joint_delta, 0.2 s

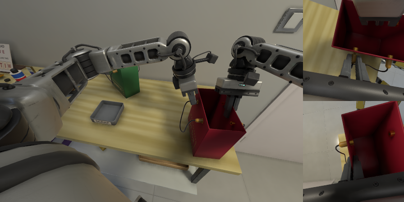R joints 93 -2 -96 47 -75 110 -158, 478 -33 159, -36 -19 -91, -45 89 0, 3. L joints 77 42 -71 107 -96 78 -1, 467 93 170, 19 -36 -91, -89 -45 0, 11. Torso joints 416. Base. Head 33 44. Camera 109 45 473, 61 40 -69, 55 -84 0

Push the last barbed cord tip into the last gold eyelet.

R499486503508501498480497 L495484502486494479495489 B500500500 E500500
